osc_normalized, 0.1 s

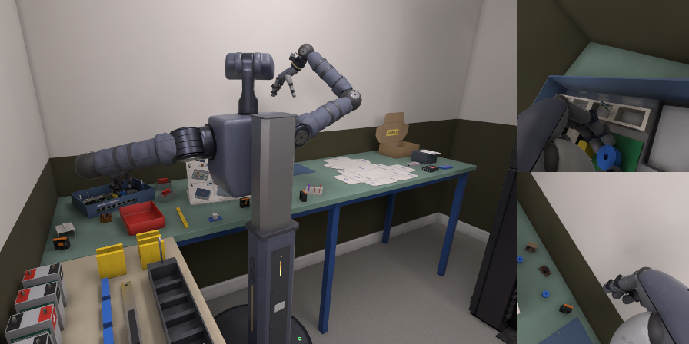R 358 -380 462, 0 0 -100, 91 42 0, 96, tips 15 -12 123, 21 106 124, 4 106 125, -13 107 122, -28 104 102. L 525 388 39, 0 0 -100, -46 -89 0, 21, tips 16 -28 125, 24 -64 126, 7 -65 125, -10 -40 66, -21 -39 59. Base. Camera -876 536 547, 81 -51 -31, -53 -85 1

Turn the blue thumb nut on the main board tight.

[0.000, 0.000, 0.000, 0.000, 0.000, 0.000, -1.00, 0.000, 0.000, 0.000, 0.000, 0.000, 0.000, 0.000, 0.000, 0.000, 0.000, 0.000, 0.000, 0.000, 0.000, 0.000, 0.004, -0.003, 0.000, 0.000, 0.001, -0.293, 0.88, -0.004, -0.033, -0.005, 0.001, -0.015, -0.005, 0.006, 0.016, -0.005, 0.000, 0.000, 0.000, 0.000, 0.000, 0.000, 0.000, 0.000, 0.000]
